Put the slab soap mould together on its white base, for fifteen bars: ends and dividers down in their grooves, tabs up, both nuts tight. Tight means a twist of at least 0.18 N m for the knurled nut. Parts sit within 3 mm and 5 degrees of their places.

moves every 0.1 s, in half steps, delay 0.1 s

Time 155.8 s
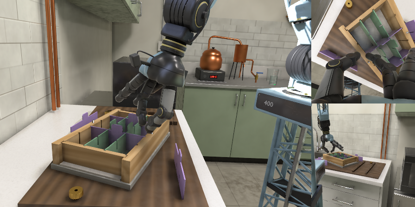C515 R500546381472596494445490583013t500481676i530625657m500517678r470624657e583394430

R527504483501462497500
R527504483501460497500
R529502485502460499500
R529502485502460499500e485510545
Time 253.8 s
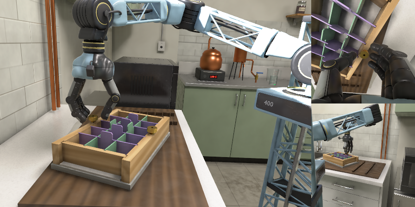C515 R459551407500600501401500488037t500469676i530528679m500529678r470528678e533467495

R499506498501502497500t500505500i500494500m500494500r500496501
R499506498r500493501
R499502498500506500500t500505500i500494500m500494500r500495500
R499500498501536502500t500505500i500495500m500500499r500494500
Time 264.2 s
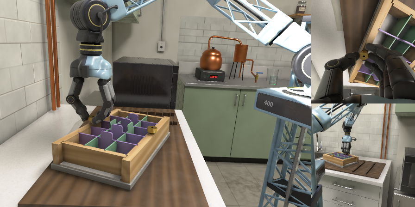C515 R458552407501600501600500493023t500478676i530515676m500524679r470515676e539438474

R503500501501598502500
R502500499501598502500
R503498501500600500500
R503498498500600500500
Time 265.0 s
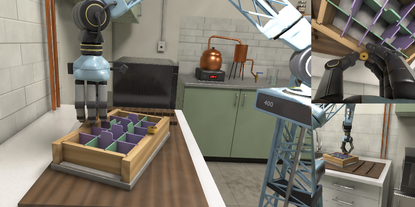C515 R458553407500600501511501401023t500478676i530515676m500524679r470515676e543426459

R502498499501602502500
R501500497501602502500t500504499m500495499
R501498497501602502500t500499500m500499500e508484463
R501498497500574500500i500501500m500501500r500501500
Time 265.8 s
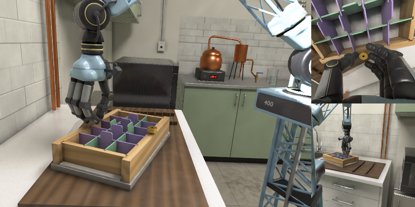C515 R458552407500600501450501413026t500476676i530516676m500525679r470517676e546421449

R498496501499400498500t500492500i500510501m500505499r500509501
R498498501499400498500m500503499r500509501
R500500500500402500500t500497500i500506501m500499500r500506501
R499502498500402500500i500503501m500499500r500504501
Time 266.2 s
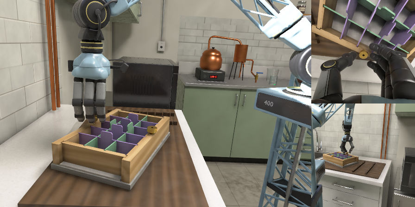C515 R458551407500600501519501402038t500469676i530526677m500530678r470526677e544424458

R499500498500402500500i500502501m500499500
R500500500501400497500
R500500500499402498500
R502500499499402498500
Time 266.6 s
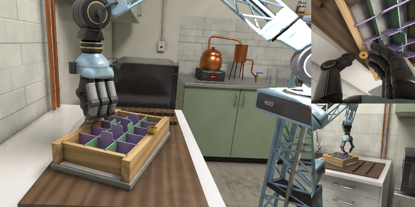C515 R458551407501600501577500436037t500469676i530528678m500529678r470528678e542429466

R500500500500402500500
R499500498500402500500
R501500497500402500500
R500500500500404500500
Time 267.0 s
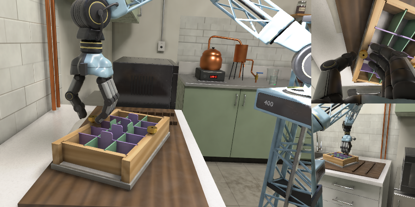C515 R458551407500600501600500500037t500469676i530528678m500529678r470528678e540435473

R502500499500406500500
R500500500500406500500e488540532
R502502499501406497500
R502500499499406498500
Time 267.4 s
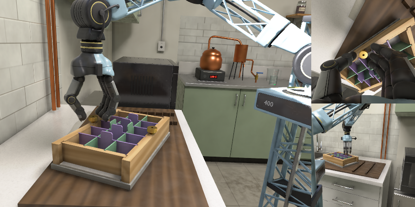C515 R458551407500600501579500562037t500469676i530528678m500529678r470528678e538442480

R502500499500406500500
R502500499500406500500
R500500500500406500500
R500500500499408498500
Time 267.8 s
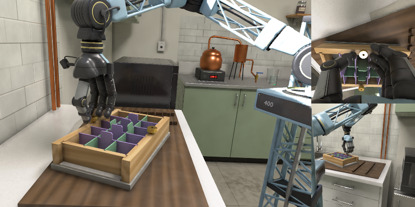C515 R458551406500600501524499597037t500469676i530528678m500529678r470528678e536449485

R501500502500408500500
R502500499502410499500
R502500499502410499500
R500502500499410498500
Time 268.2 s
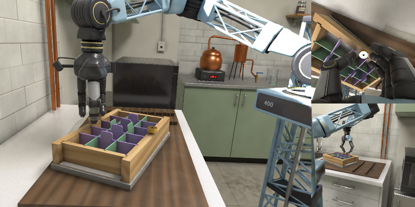C515 R458551406500600501461499592037t500469676i530528678m500529678r470528678e535456489

R501500502499408498500
R501500502500408500500
R502500499500408500500
R502500499500410500500e492534513
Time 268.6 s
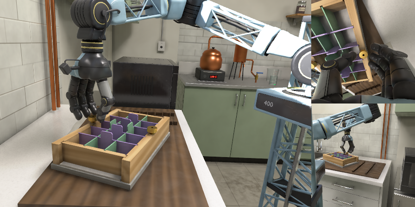C515 R458551407500600501414500550037t500469676i530528678m500529678r470528678e533462492

R501500502502410499500
R500500500502410499500
R500500500500428500500
R500500500500462500500
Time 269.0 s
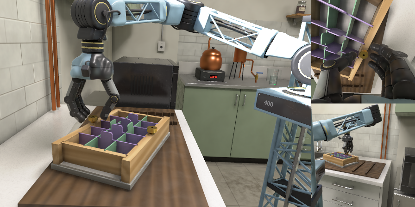C515 R459551407500600501401500490037t500469676i530528678m500529678r470528678e532468494

hold
hold
R500500500
Rt500501500i500498500m500498500r500499500
R500504500t500505500i500495500m500495500r500496500
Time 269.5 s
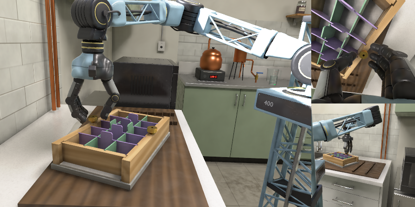C515 R459551407500600501402500480037t500469676i530528678m500529678r470528678e532469495

R500508500t500508500m500491500r500492500
R500508500t500504500i500495500m500495500r500496500
R500504500499506498500t500504500i500495500m500500499r500496500
R500502500500536500500t500504500i500495500m500501499r500496500
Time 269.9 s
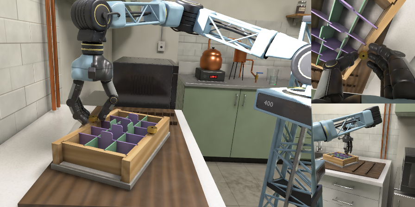C515 R458552407500600501402500481026t500475676i530523678m500524679r470523678e532470495

R500502500500570500500
R501500497500588500500t500503499i500499500m500496500r500500499
R501500497498592501500t500506497i500498499m500494499r500499499e504478492
R499498498501592502500t500510496i500497498m500492498r500498499
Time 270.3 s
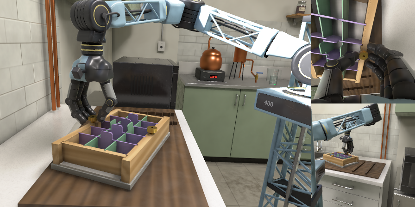C515 R458553407501600501404501528024t500477676i530519678m500525678r470520677e532467493

R499498498501592502500m500493498
R499498498500590500500i500497499m500492498r500497499
R497498499498590501500t500509497
R498498501498592501500m500491498
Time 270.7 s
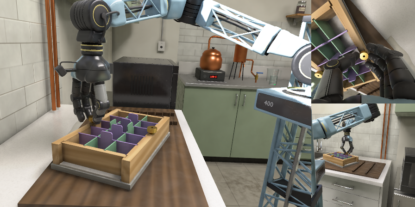C515 R458553406501600501439500579023t500478675i530516676m500524678r470517676e533461491

R498498501501592502500r500499500
R498498501500592500500i500499500
R498498501500592500500r500499500e507474485
R498498501500592500500t500509497m500490497
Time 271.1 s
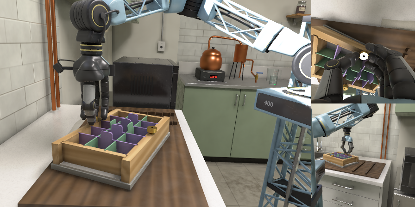C515 R458553406501600501499499600023t500479675i530514676m500524678r470516676e534454487

R498498501501592502500
R500498500501594502500
R501498502499594503500
R501500502498594501500
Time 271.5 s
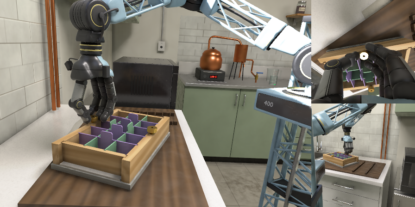C515 R458553406500600501560499580022t500478675i530514676m500524678r470516676e536448483

R501498502500594500500
R501498502500596500500
R501498502500596500500
R501498502501596502500
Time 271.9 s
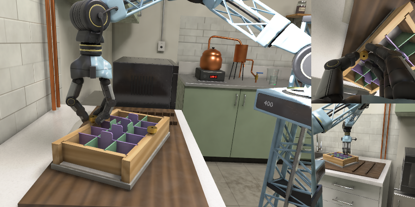C515 R458553407500600501597500525022t500478675i530514676m500524678r470516676e538442478

R501500502500596500500
R503498501500598500500r500499500
R503498501500600500500
R502498499501600502500
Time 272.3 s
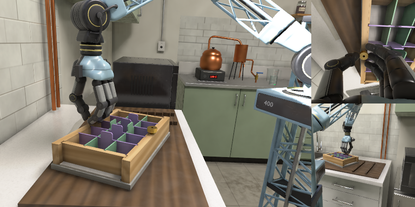C515 R458553407501600500591500459022t500478675i530514676m500524678r470515676e540435471

R502498499501598502500i500499500e510472466
R502498499501598502500
R502498499500598500500
R502498499500598500500
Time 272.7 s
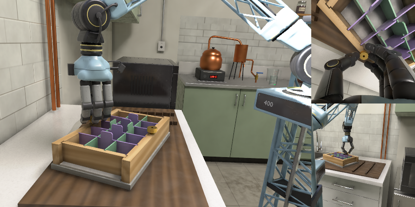C515 R458553407500600501544501410022t500478675i530513676m500524678r470515676e542429464

R502498499500598500500
R502500499501600502500
R501498497501600502500
R501498497501600502500t500505499m500495499
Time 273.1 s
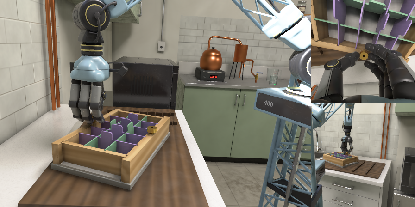C515 R458553407500600501476501403022t500478675i530513676m500524678r470515676e544424456

R501498497500600500500t500501500m500500501
R501498497500578500500t500499500i500501500m500501500r500501500
R499498498500508500500
R499496498500438500500t500500499i500502500m500501499r500502500
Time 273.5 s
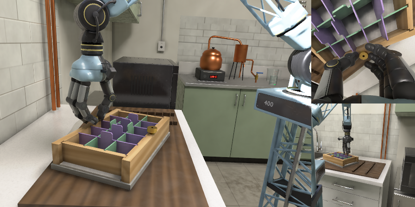C515 R458552407500600500426501433025t500476676i530513676m500525679r470515676e546421447

R498494501500402500500t500500499i500502500m500502500r500502500
R499494503500398500500t500496499i500506500m500505500r500506500
R498496501500400500500t500493499i500511501m500506500r500510501e490522548
R500498500499400498500t500494500i500511502m500503500r500510502
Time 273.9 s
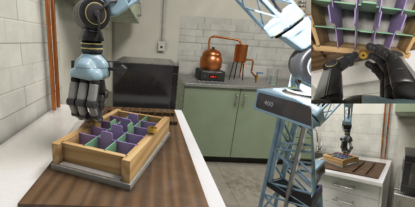C515 R458551407500600501481501402031t500474675i530518676m500528678r470519676e545423454

R500500500499402498500i500508502
R499500498500402500500t500499501i500505501m500498500r500504501
R499500498500402500500
R500500500500400500500m500499500
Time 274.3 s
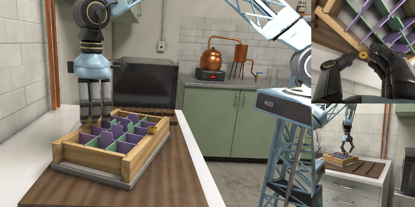C515 R458551407500600501548500412037t500469676i530528678m500529678r470527678e543428463

R500500500499402498500
R500500500500402500500
R499500498500402500500
R500502500500400500500
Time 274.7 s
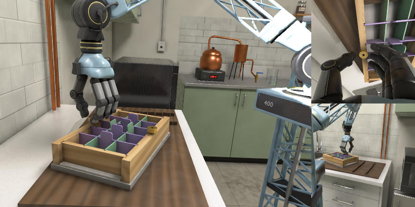C515 R458551407500600500593500464036t500469676i530528678m500529678r470528678e541433470

R501500497501402497500
R501500497500404500500
R501500497500406500500
R501500502500406500500e490538534
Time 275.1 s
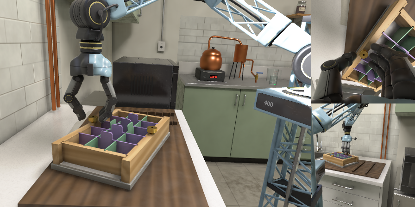C515 R458551406500600501595500531036t500469676i530528678m500529678r470528678e539440477

R502500499499406498500
R502502499499406498500
R502500499500406500500
R502500499500406500500
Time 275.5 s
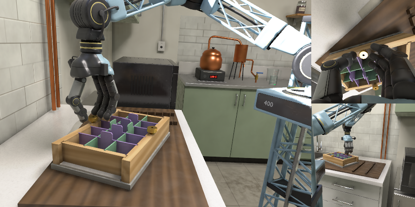C515 R458551407501600500556499583036t500469676i530529678m500529678r470528678e537447483

R500500500500406500500
R501500502500408500500
R502500499500410500500
R502500499500410500500
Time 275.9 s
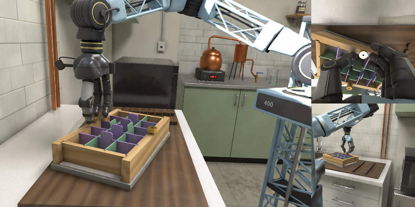C515 R458551407500600501494499600036t500469676i530529678m500529678r470528678e535454488

R500500500499408498500
R501500502501408497500
R501500502500410500500
R502500499500410500500
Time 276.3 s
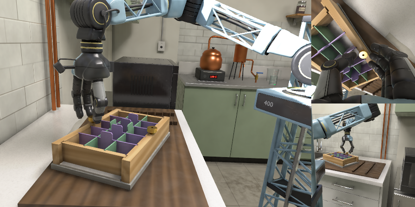C515 R458551407501600501436500576036t500469676i530528678m500529678r470528678e534460491

R501500502500410500500e493534515
R500500500500408500500
R500502500500408500500
R500500500502408499500
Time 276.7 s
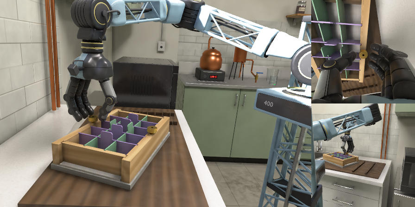C515 R458551407500600500403500523036t500469676i530528678m500529678r470528678e533466494

R500500500502426499500
R500500500500458500500
hold
hold
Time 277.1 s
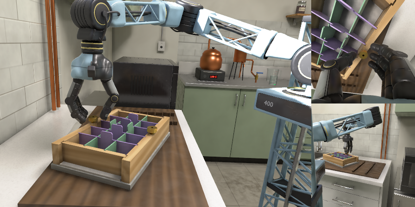C515 R458551407500600501402500480036t500469676i530528678m500529678r470528678e532470495

hold
R500504500502502499500t500502500i500499500m500498500r500499500
R500508500502504499500t500505500i500495500m500495500r500496500
R502508499t500505500i500492500m500495500r500492500
R502504499500508500500t500505500i500495500m500495500r500496500
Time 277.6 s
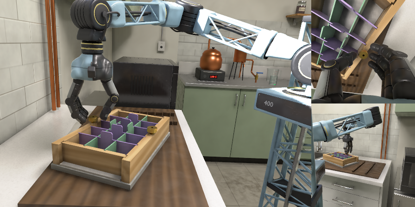C515 R458552407500600501402501482033t500471676i530527678m500527678r470527678e531470495

R500500500500536500500t500505500i500495500m500495500r500495500
R500500500500568500500t500505500i500496500m500499500r500496500
R502500499500586500500t500503499i500499500m500498499r500499500e504480495
R502500499499590503500t500506497i500498499m500496498r500498499
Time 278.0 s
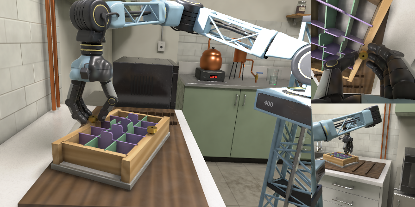C515 R458553407501600501400501505025t500476676i530520678m500524679r470521678e532468494

R499500498499590503500t500510496i500496498m500492497r500497498
R499498498501590502500
R500498500500590500500i500496499m500491498r500497499
R500498500500590500500t500509497
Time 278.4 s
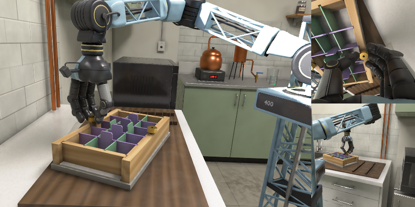C515 R458553406500600501422499563023t500478675i530517676m500524678r470518676e533463492

R498498501498590501500r500498500
R498498501501590502500m500490497
R498498501501592502500
R500498500500592500500t500509497r500499500e507474485
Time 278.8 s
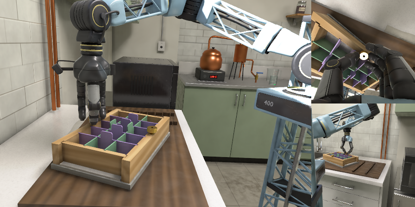C515 R458553406500600501475499597022t500478675i530515676m500524678r470516676e534457489

R500498500498592501500
R499498503498594501500i500499500
R501498502501594502500
R501498502501594502500
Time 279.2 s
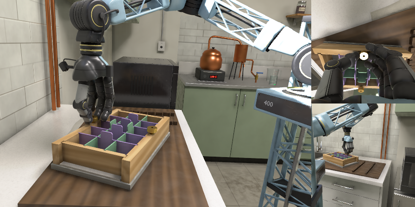C515 R458553406500600501538499592022t500479675i530514676m500524678r470515676e535451485

R500498500500594500500m500490497
R501498502500594500500
R501500502500594500500t500510497
R501498502501592502500
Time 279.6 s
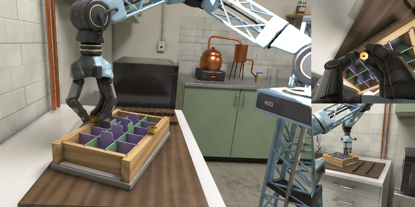C515 R458553407501600501587499549022t500478675i530514676m500524678r470515676e537444480

R503498501501594502500
R503498501501596502500
R503498501500598500500
R502500499500598500500e508474470
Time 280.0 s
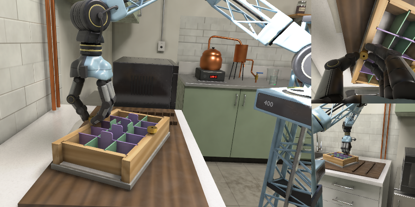C515 R458553407500600501599500485022t500478676i530514676m500524678r470515676e539437474

R503498501500596500500
R502498499501596502500
R503498498501598502500
R503500498501598502500t500508497
